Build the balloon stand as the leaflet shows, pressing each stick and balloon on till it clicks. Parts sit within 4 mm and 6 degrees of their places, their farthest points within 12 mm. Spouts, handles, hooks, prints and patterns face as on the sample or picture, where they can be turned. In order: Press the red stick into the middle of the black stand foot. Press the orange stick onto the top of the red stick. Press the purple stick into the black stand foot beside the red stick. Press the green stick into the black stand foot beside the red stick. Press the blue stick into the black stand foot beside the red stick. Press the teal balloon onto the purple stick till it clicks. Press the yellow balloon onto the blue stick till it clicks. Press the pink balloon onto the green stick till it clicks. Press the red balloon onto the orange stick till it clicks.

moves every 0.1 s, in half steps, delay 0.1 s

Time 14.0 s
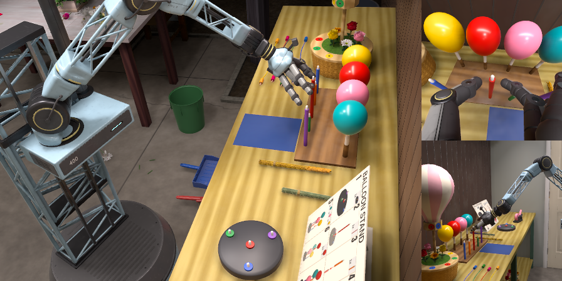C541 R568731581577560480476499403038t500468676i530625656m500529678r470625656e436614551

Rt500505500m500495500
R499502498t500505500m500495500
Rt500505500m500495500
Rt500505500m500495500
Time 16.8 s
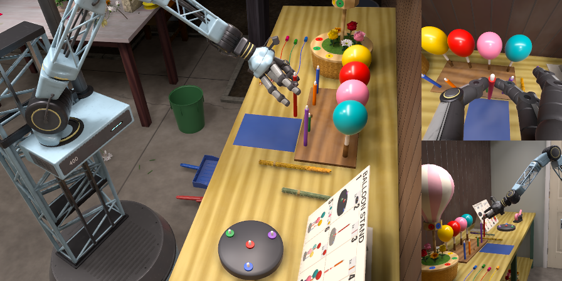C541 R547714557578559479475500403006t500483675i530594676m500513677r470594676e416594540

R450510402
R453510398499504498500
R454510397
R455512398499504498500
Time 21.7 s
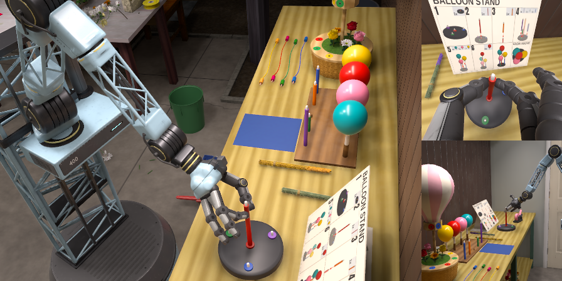C541 R497728433569560459450498413008t500483675i530594676m500515677r470594676e391588485

Rt500500499
Rt500497500i500502499m500502500r500502499
R497498499t500492500i500511495m500508500r500511495
R486490508t500486501i500520489m500514501r500520489
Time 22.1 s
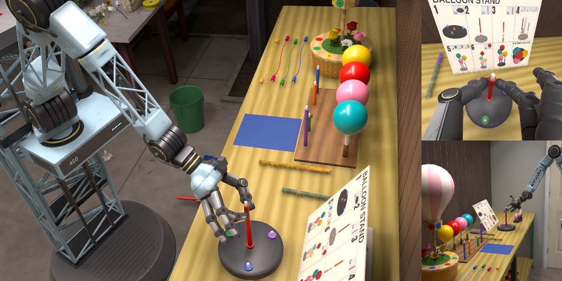C541 R497728433568561459450498413013t500480674i530595676m500517677r470595676e391589485

R474478518t500485501m500514501
R466470530t500486501i500515490m500512501r500515490
R466470541i500511492m500508500r500511492
R478470564500496500500i500509493m500505500r500509493
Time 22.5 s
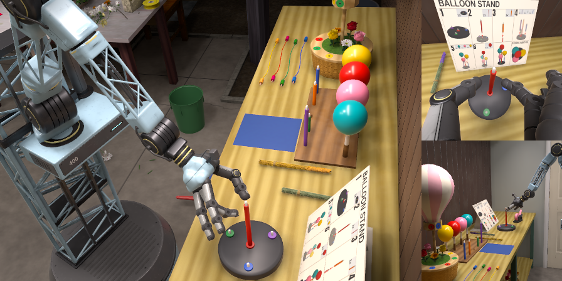C541 R491724437568561459450498413044t500465675i530616664m500532678r470616664e387585489

R491472590500494500500i500506495r500506495
R506480604500494500500i500504497r500504497
R520486607501494497500
R531490605501492497500
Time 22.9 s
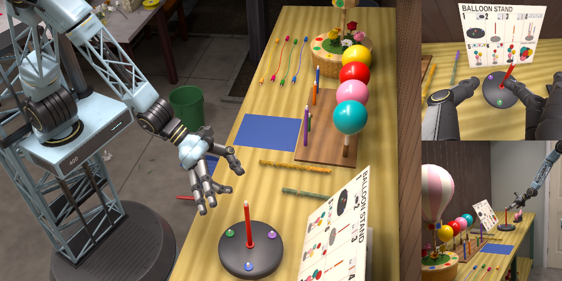C541 R491718459571560462454498411051t500462675i530625657m500536678r470625657e382579502

R534494603499492498500
R538496603499492498500
R541498604500492500500
R545498602500492500500
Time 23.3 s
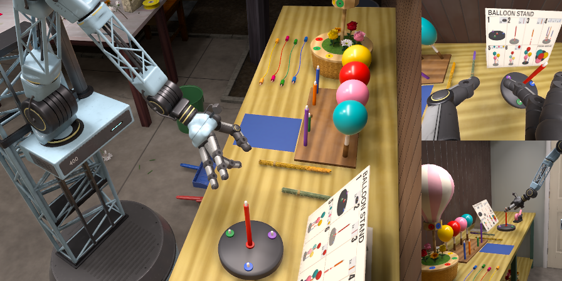C541 R498717478573559465458498409051t500462675i530625657m500536678r470625657e384579508

R546498600501492497500
R548502599502494499500
R548502599500494500500
R551502600500494500500
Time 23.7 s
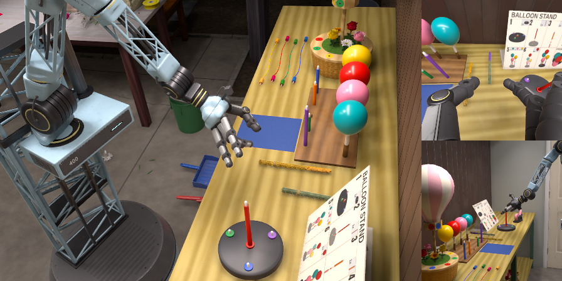C541 R508717500575559469462499407051t500462675i530625657m500536678r470625657e390580515

R552504597500494500500
R553504596502494499500e540516536
R551504597502494499500
R551504597499494498500
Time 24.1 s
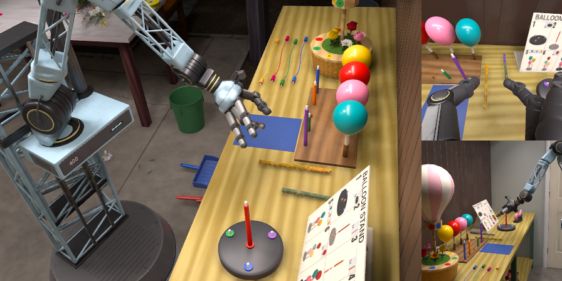C541 R519718521576559472466499406051t500462675i530625657m500536678r470625657e398583522

R552506595500496500500
R555506595500496500500
R555508595502494499500
R555508595502494499500
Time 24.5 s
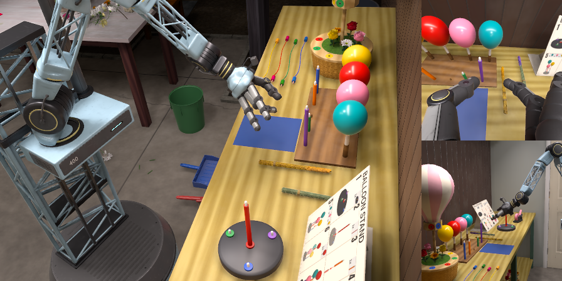C541 R530719541577559474469499405051t500462675i530625657m500536678r470625657e408588530

R556508593500494500500
R555510595500494500500
R555512595502494499500
R556514593502494499500
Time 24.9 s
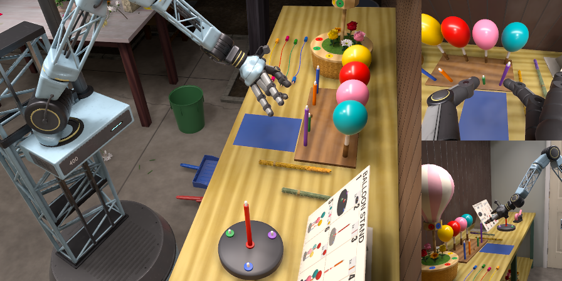C541 R542722562577559477473499404051t500462675i530625657m500536678r470625657e418595537

R556516593500492500500
R556520593500492500500
R556522590502492499500
R558526589503492501500
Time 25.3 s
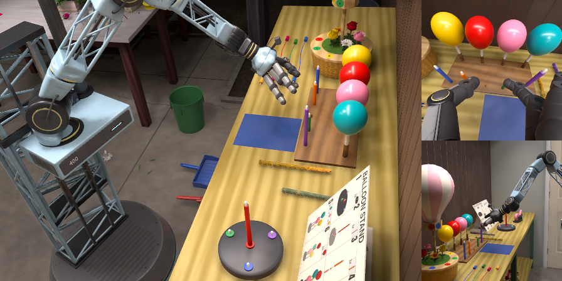C541 R554726581578560481477499403051t500462675i530625657m500536678r470625657e428604545

R559532586
R557542575500494500500
R551550562500494500500
R539546537
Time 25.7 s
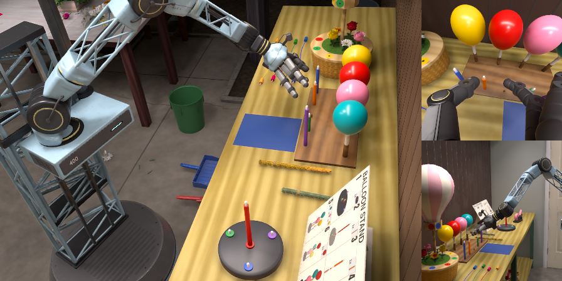C541 R566734599578561484481499402051t500462675i530625657m500536678r470625657e438617553

R524538516
R511520503501498497500
hold
R501498497
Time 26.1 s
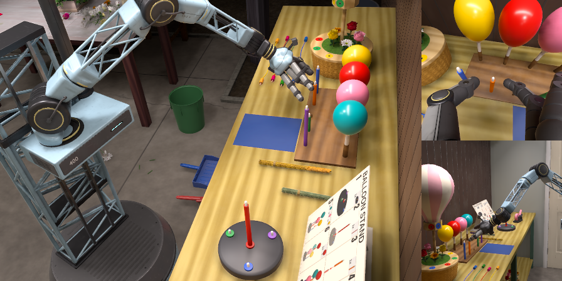C541 R571740603578560486483499402051t500462675i530625657m500536678r470625657e444626557

hold
hold
hold
R499498498
R499498498
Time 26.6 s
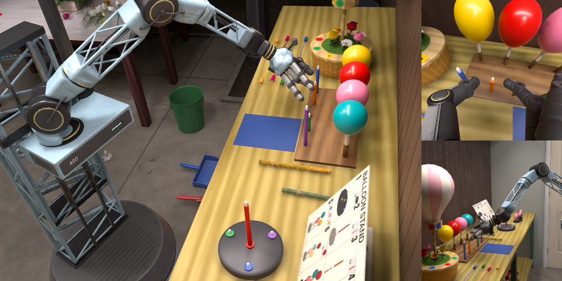C541 R571740602579560486483499402051t500462675i530625657m500536678r470625657e444626557

hold
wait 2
R505516497t500503500m500497500
R513534495t500504500m500495500
R517546494t500504500e518532510
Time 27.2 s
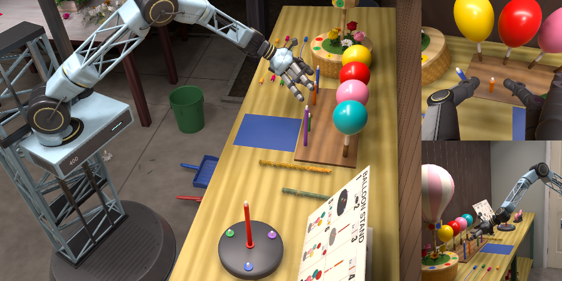C541 R571741602579560486483499402050t500462675i530625657m500535678r470625657e444627557

R516546495t500504500m500495500
R512540497t500504500m500495500
R511532496t500504500m500495500
R507516496t500504500m500495500
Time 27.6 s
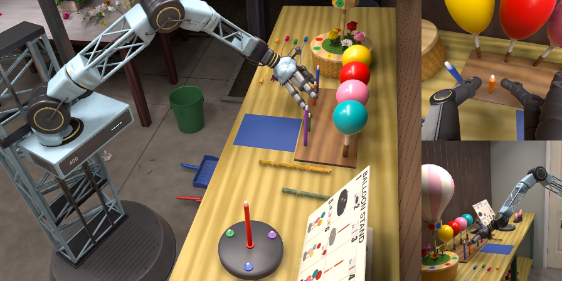C541 R574751601578560486483499402039t500467675i530625657m500529678r470625657e448634558

Rt500504500m500495500
Rt500504500m500495500
Rt500504500m500495500
R498500501t500504500m500495500
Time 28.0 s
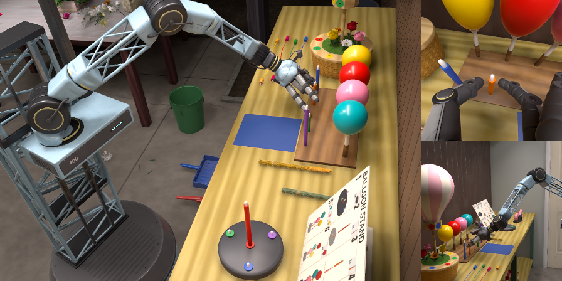C541 R575753601579560486483499402029t500471675i530625657m500523678r470625657e449636559

Rt500504500m500495500
Rt500504500m500495500
Rt500504500m500495500
Rt500504500m500495500
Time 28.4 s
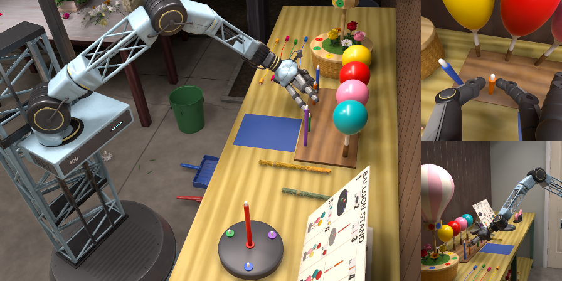C541 R575753601579560486483499402017t500476675i530625657m500517678r470625657e449636559

Rt500504500m500495500
Rt500504501m500495500
Rt500499500m500498499
Rt500510496i500498502m500483492r500498502
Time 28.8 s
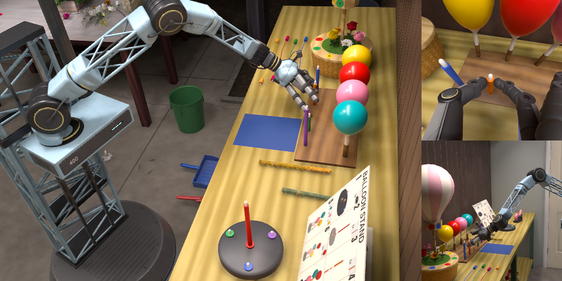C541 R575753601579560486483499402011t500479676i530625657m500513679r470625657e449636559

Rt500521490i500495505m500468481r500495505
R500496500t500529486i500491507m500459474r500491507
R500482500i500491507m500461475r500491507
R499464498i500492506m500460475r500492506
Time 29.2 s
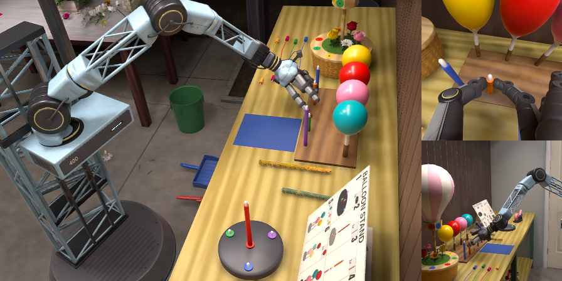C541 R575753601579560486483499402007t500480675i530619662m500511677r470619662e449636559

R494448494i500492505r500492505
R489440486i500492505r500492505
R474432464501498497500i500492505r500492505
R458430446i500492505r500492505
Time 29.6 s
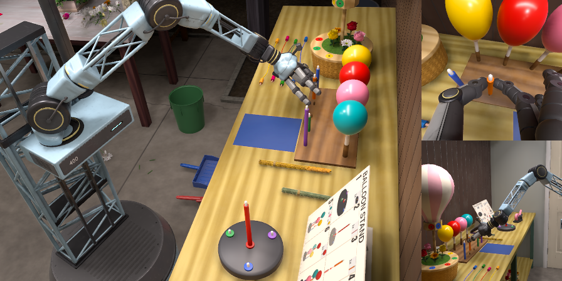C541 R574743600579560486483499402006t500481675i530609669m500511677r470609669e446629556

R446434430i500492505r500492505
R445446421499500498500
R444456415498500497500
R444462410500498496500
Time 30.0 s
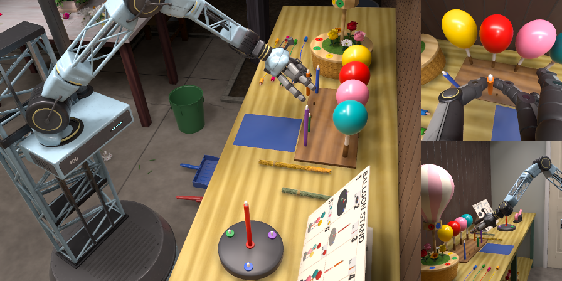C541 R564730586580558487484500401006t500481675i530600674m500511677r470600674e436613547

R443466406
R445470405501500497500
R447474404499500498500
R449476403499500498500
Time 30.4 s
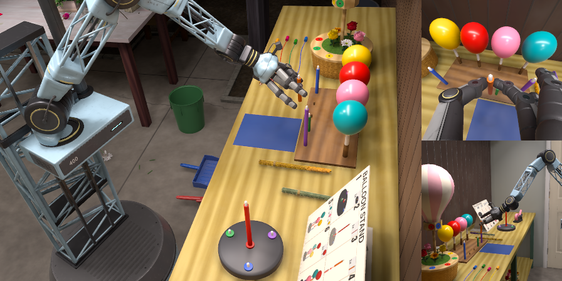C541 R552722567582556488485500401006t500481675i530599675m500511677r470599675e425600536

R449478400500498496500
R450480402
R452480401501500497500
R455480398501500497500
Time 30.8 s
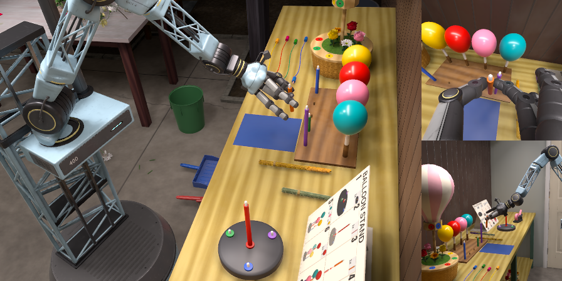C541 R541717546584553489486501401006t500481675i530599675m500511677r470599675e414592524

R455482398501498497500
R456484396498498497500
R457484397
R457484397501500497500
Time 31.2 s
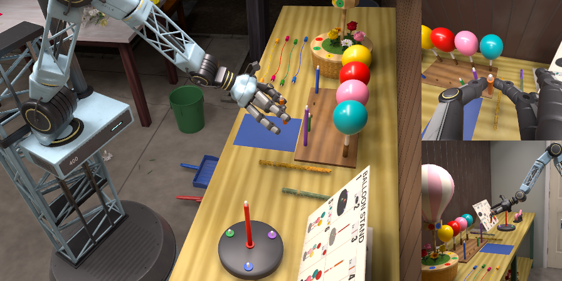C541 R532713525585551489487501401006t500481675i530599675m500511677r470599675e404587512

R460482398
R461484400e453484472
R465484402e457484486
R463484403e461484493
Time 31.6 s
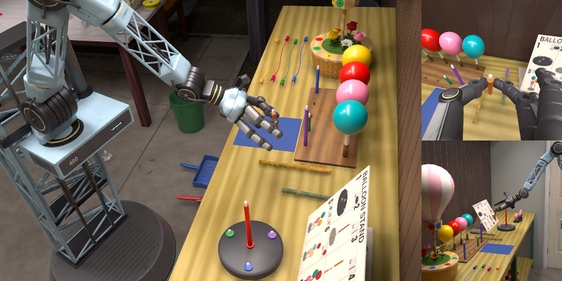C541 R523710503586550490487501401006t500481675i530599675m500511677r470599675e393583503

R462482397e463486497
R463480396501500502500e465486500
R464478398502502503500e468488501
R465476395501502506500e471490501
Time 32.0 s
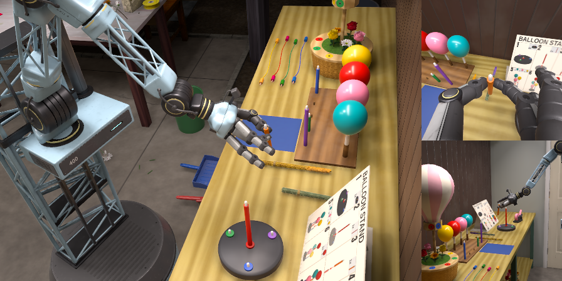C541 R515706482586551490487502401006t500481675i530599675m500511677r470599675e385580502

R465478400501502506500e475492497
R467478403501504506500t500527486m500461476e472494484
R468476405502504508500e467496473
R468476405501502509500
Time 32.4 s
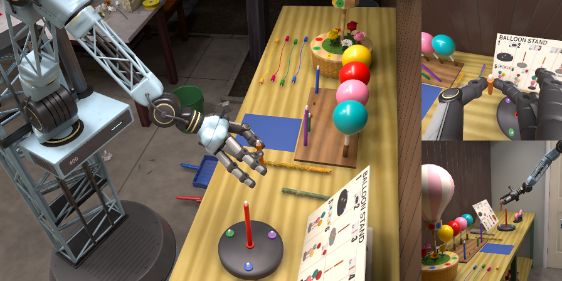C541 R508701460583554489485503401006t500481675i530599675m500511677r470599675e379578500

R469474406500502507500
R470472408501502506500
R474474418
R481480437501502502500
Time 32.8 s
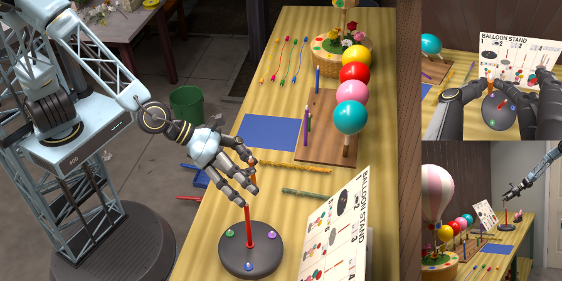C541 R502696440580559488484503401006t500481674i530599675m500511677r470599675e372578493

R489488462
hold
R498496497498500501500
hold
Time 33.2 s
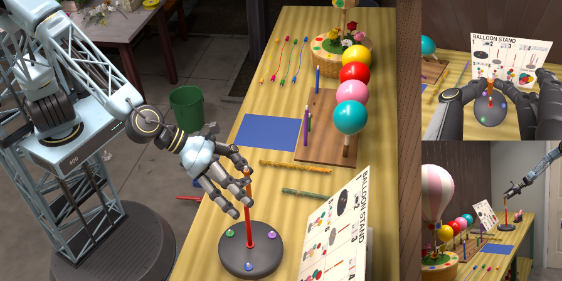C541 R499693431580559488483503402006t500481674i530599675m500511677r470599675e370579491

hold
hold
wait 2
R501500502
Re496502493
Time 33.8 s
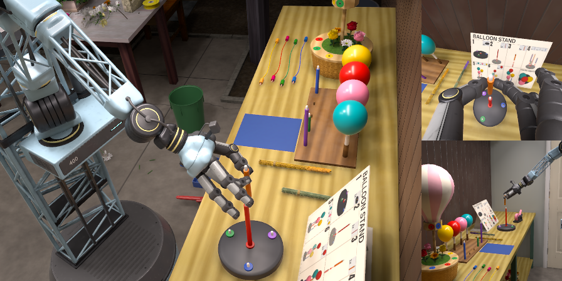C541 R499693431579560488483502402006t500481674i530599675m500511677r470599675e370579491

hold
hold
hold
R494510501
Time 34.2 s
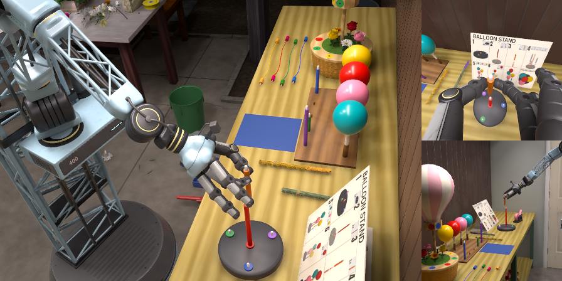C541 R499693431579560488483502402006t500481674i530599675m500511677r470599675e369579490

R487518501499500503500
R487522501
R492522502499500503500
R497522502
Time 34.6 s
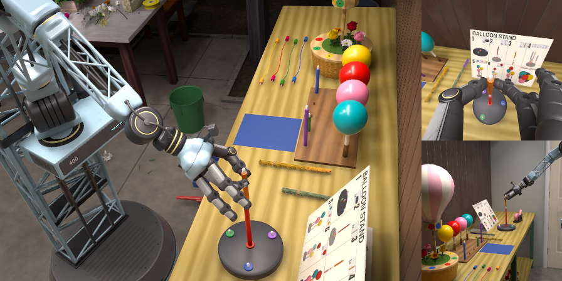C541 R497697432579561487483502402006t500481674i530599675m500511677r470599675e370579489

R500520500
R500520500
R500522500
R500524500
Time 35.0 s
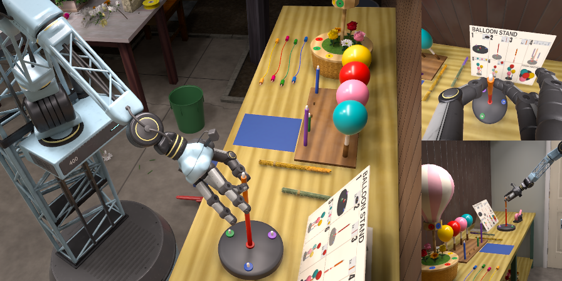C541 R497700432578561487483502401006t500481674i530599675m500511677r470599675e371580488

R499526498
R502528499
R500530500t500526487m500459474
R502532499
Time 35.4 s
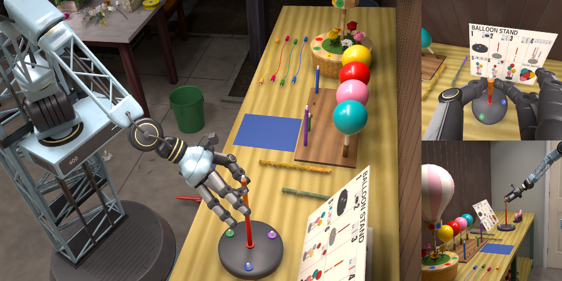C541 R497702432579560487483501401006t500482674i530599675m500511677r470599675e372581486

hold
hold
R502516499t500520492m500468483
R502504499t500507498m500488496
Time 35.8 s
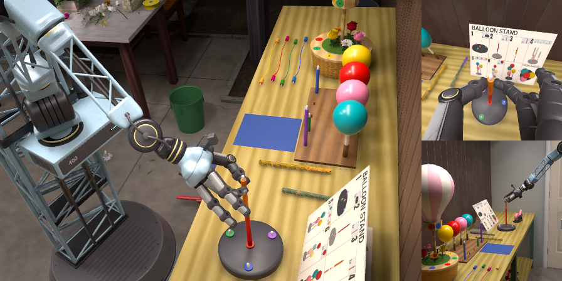C541 R496702432579560487483501401006t500482674i530599675m500511676r470599675e372581486

R504502500t500499500m500499500
Rm500500499
Rt500500499m500500499
Rt500500499m500500499
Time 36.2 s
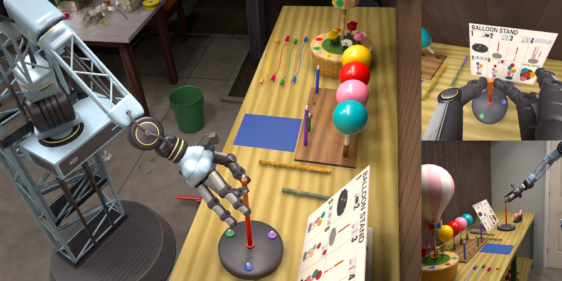C541 R497702432578561487483502402010t500479675i530599675m500513677r470599675e372581487

Rt500498500m500502500
R497500499t500492500i500509495m500509500r500509495
R485490502t500486501i500515491m500517501r500515491
R471478506t500485501i500515491m500517501r500515491
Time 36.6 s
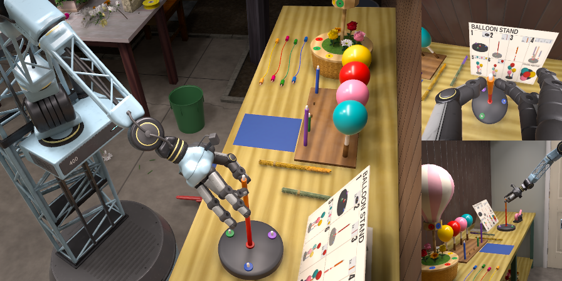C541 R496703432578561487483502402020t500475674i530603673m500518677r470603673e372581487

R459470513499500498500t500486501i500512492m500514501r500512492
R458472523i500508494m500508500r500508494
R466472544500500496500t500496500m500505500
R475476567499502494500t500499500i500506495r500506495
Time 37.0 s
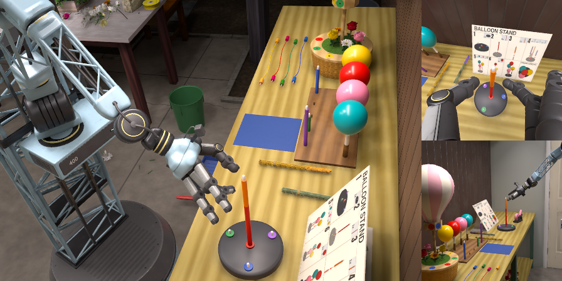C541 R488696435579560487483501402050t500461675i530618663m500535678r470618663e366577494

R492484584498504492500t500501500i500505496r500505496
R508492591498504492500i500505496r500505496
R521498590498504492500i500503497r500503497
R528502586499504491500
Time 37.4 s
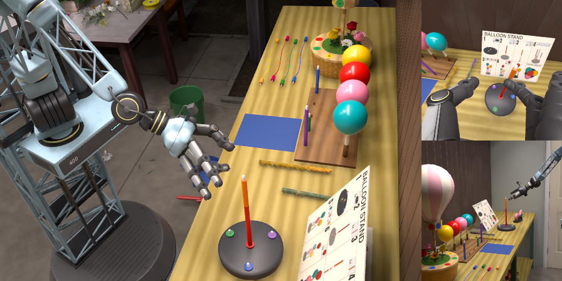C541 R487693453582555484480501402052t500461675i530623659m500536678r470623659e362573507

R533506585499502491500
R538508582499502494500
R542510582500504496500
R546512584500504496500
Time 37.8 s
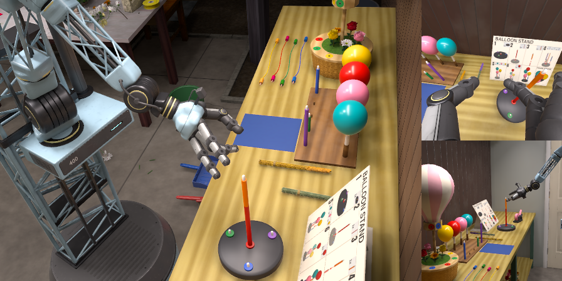C541 R495694471584551481478501403052t500461675i530624657m500536678r470624657e364572512

R548512583
R552512583499502498500
R555514584499502498500
R559518586
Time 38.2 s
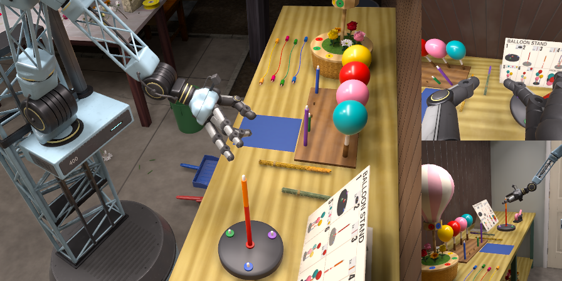C541 R505697488584549479476500403052t500461675i530624657m500536678r470624657e372574515

R560516585500502500500
R561518587
R563520586501504502500
R564522583
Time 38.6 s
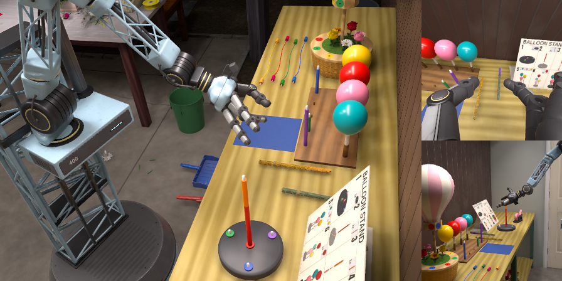C541 R518701507584549478474500403052t500461675i530624657m500536678r470624657e384577518

R564522583502502503500
R566524582501502506500
R566526579501504506500e563530546
R566532579502504508500
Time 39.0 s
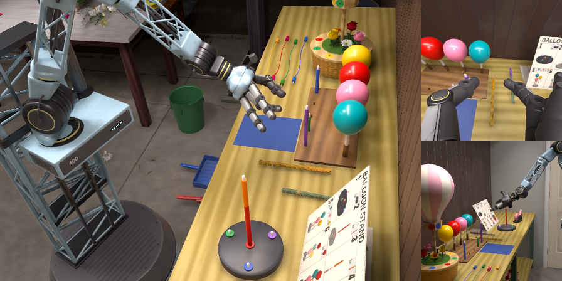C541 R532706524582553476472500404052t500461675i530624657m500536678r470624657e398582524

R567536576503502510500
R564542564503502510500
R560552553502502508500
R545550536501500506500
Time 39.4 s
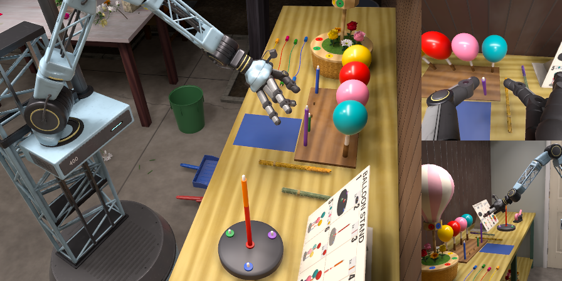C541 R546715539577559475470500405052t500461675i530624657m500536678r470624657e412590534

R530542515
R513524502500500500500
hold
R500500500
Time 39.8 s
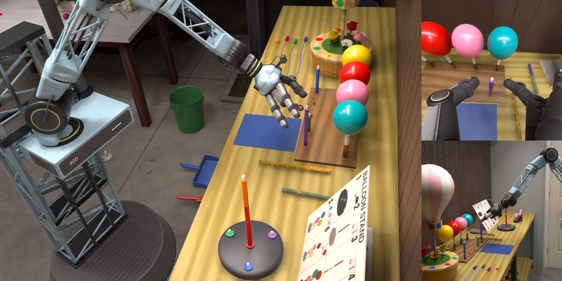C541 R552723543576560475469499405052t500461675i530624657m500536678r470624657e421597537

hold
hold
hold
R505516497t500502500m500498500
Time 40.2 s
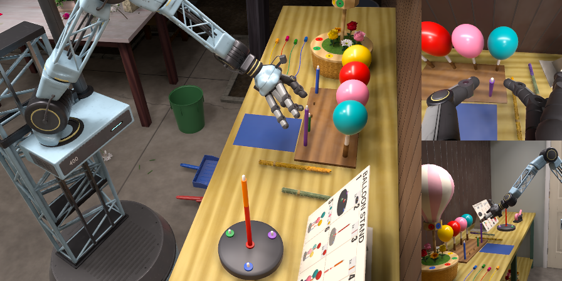C541 R552723542576560475469499405052t500461675i530624657m500536678r470624657e421597537

R511534496t500504500m500495500
R516548492t500504500
R515548493t500504500m500495500
R513542495t500504500m500495500
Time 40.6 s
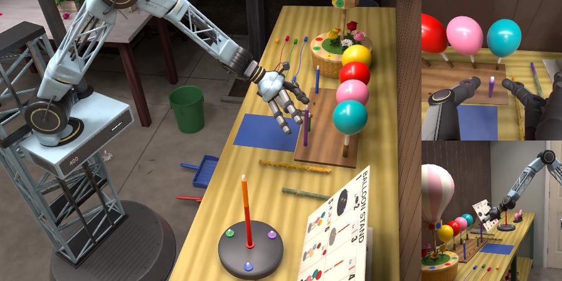C541 R554730541576560475469499405044t500464675i530624657m500532678r470624657e426601536

R511532496t500504500m500495500
R505518497t500504500m500495500
Rt500504500m500495500
Rt500504500m500495500
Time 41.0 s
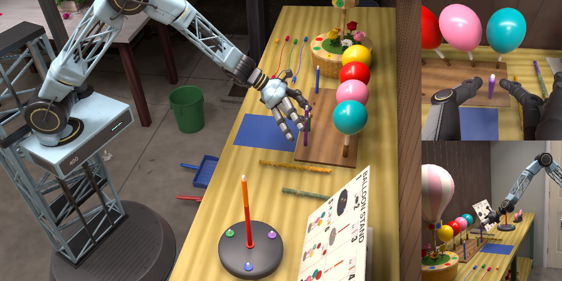C541 R556736541576560475469499405034t500469675i530624657m500526678r470624657e431606535

Rt500504500m500495500
Rt500504500m500495500
Rt500504500m500495500
Rt500504500m500495500
